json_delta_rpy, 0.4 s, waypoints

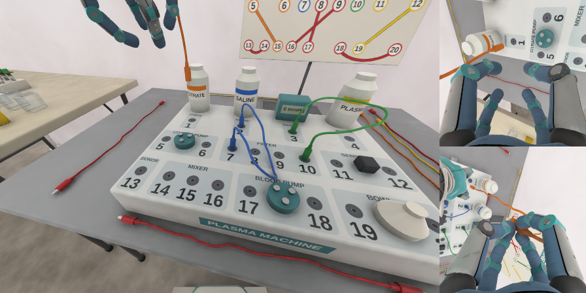R 424 72 1309, 62 11 -78, 66 -61 44, 6, tips 0 -5 122, 15 0 120, 0 14 120, -5 0 124. L 423 98 1043, 44 -10 -89, -77 -56 -32, 41, tips 0 27 123, 27 0 123, 0 -27 123, -27 0 123. Base. Head 0 41. Camera 161 0 1053, 75 0 -66, 0 -100 0

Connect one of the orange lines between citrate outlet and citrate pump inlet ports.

{"right": {"position": {"x": 0.3, "y": -0.1, "z": 0.0}, "grip": 0.00, "thumb": {"thumb_x": 0.0, "thumb_y": 11.5, "thumb_z": -7.3}, "index": {"index_x": -14.1, "index_y": 0.0, "index_z": -7.3}, "middle": {"middle_x": 0.0, "middle_y": -12.2, "middle_z": -6.3}, "ring": {"ring_x": 22.1, "ring_y": 0.0, "ring_z": -15.2}}, "left": {"position": {"x": 38.1, "y": -22.8, "z": -48.7}, "rotation": {"roll": -2.3, "pitch": -6.3, "yaw": -0.4}, "grip": 0.29, "thumb": {"thumb_x": 0.0, "thumb_y": -4.0, "thumb_z": 0.0}, "index": {"index_x": -4.0, "index_y": 0.0, "index_z": 0.0}, "middle": {"middle_x": 0.0, "middle_y": 4.0, "middle_z": 0.0}, "ring": {"ring_x": 4.0, "ring_y": 0.0, "ring_z": 0.0}}}
